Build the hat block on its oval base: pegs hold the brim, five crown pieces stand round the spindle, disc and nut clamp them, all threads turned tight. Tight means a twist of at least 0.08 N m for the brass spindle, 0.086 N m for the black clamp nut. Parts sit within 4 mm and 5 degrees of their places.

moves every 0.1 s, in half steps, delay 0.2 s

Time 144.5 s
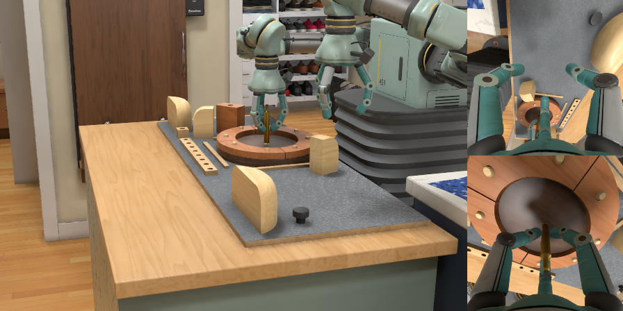C516 R521598662501600500540499409017t500484646i514509646m486508646e515552731 L553568577500600500445500417075t500546647i539477646m461477646e614532552

R502498502500356500500t500499500
R502498502500356500500
R502496502498356500500
R502496502498354500500
R502496502498354500500
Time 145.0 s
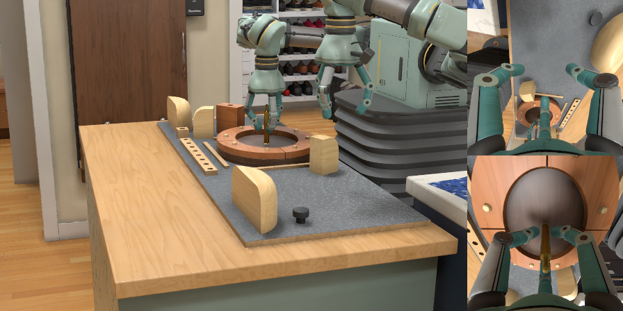C516 R521598662501600501599499487024t500481646i517510647m483510647e516545732 L553568577500600500445500417075t500546647i539477646m461477646e614532552

R502498502500354500500
R502498502500354500500
R502498502500354500500
R502496502498356500500
R502496504498356500500e504486498
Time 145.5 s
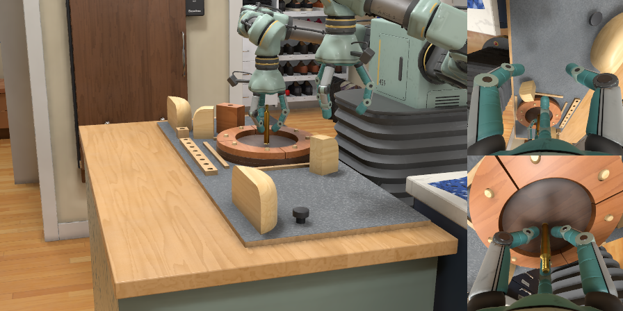C516 R521598662500600501562499579024t500480646i517510647m483510647e517537732 L553568577500600500445500417075t500546647i539477646m461477646e614532552

R504496502498356500500
R502498504500354500500
R502498502500354500500
R502498502500354500500
R502498502500354500500
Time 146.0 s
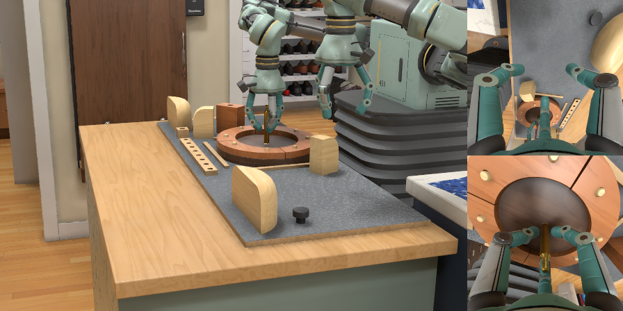C516 R521598662500600500455500589024t500480646i517510647m483510647e518532732 L553568577500600500445500417075t500546647i539477646m461477646e614532552

R502496502498354500500
R502498502500354500500
R502498502500354500500
R502498502500354500500
R502498502500356500500t500503500i496497500m503498500
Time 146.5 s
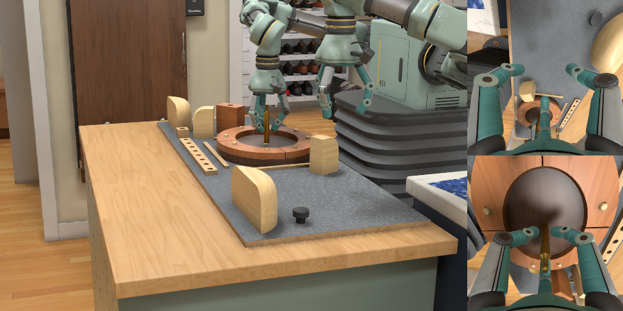C516 R521598662500600500402500518024t500480646i517510647m483510647e519529732 L553568577500600500445500417075t500546647i539477646m461477646e614532552

R502498502500356500500t500504500i495497500m504497500
R502496502500362500500t500504500i495497499m504497500
R504496502500402500500t500504500i495497499m504497500
R502498502500450500500t500504500i495497500m504498500
Rt500502500i498499500m505498500
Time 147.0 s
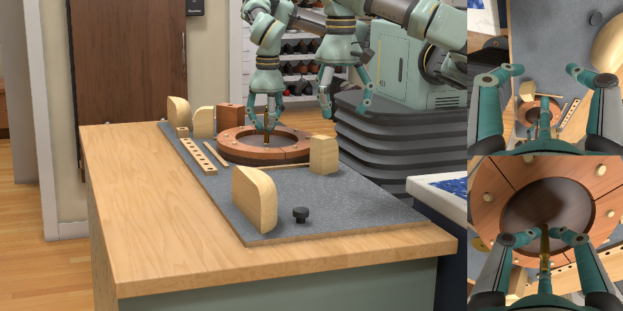C516 R521598662500600500432500426014t500485646i512507647m486508647e520525731 L553568577500600500445500417075t500546647i539477646m461477646e614532552

Rt500502499i497498498m504498498
Rt500507496i490494493m510494493
Rt500512494i485491490m515491490
Rt500509496i488493493m512493493
hold
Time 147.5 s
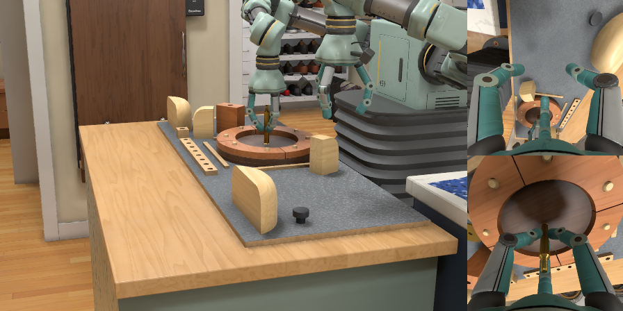C516 R521598662500600500442500418009t500487646i510506646m489506646e520525731 L553568577500600500445500417075t500546647i539477646m461477646e614532552

R502496502500526500500
R502496502500574500500
R502496502500620500500e494520499
R502496502500646500500
R502498502500654500500t500510495i487492492m514492492
R502496502500656500500t500511494i485491490m515491490
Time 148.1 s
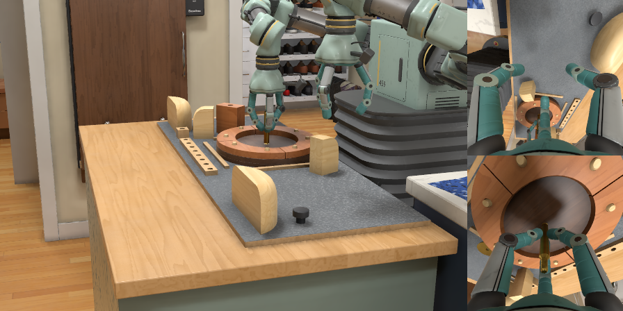C516 R521598662500600500414500449009t500487646i510506646m489506646e520526731 L553568577500600500445500417075t500546647i539477646m461477646e614532552

R502496502500656500500t500512493i484490489m516490489
R504496502500656502500
R504496502500656502500
R504496502500658502500
R504496502498658500500
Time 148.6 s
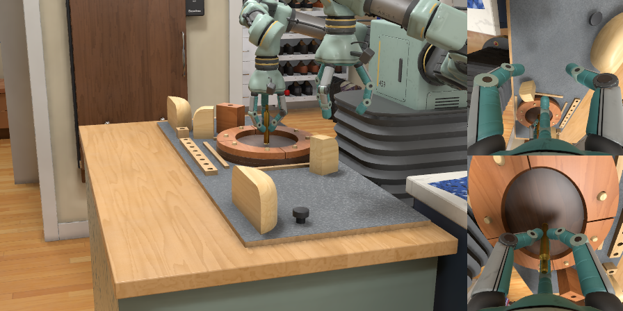C516 R521598662500600501415500553009t500487646i510506646m489506646e519529732 L553568577500600500445500417075t500546647i539477646m461477646e614532552

R504496502498658500500
R504496502500656500500e492532499
R502496502500656500500
R502496500500656500500t500512494i482492489m515489490
R502496500500656500500
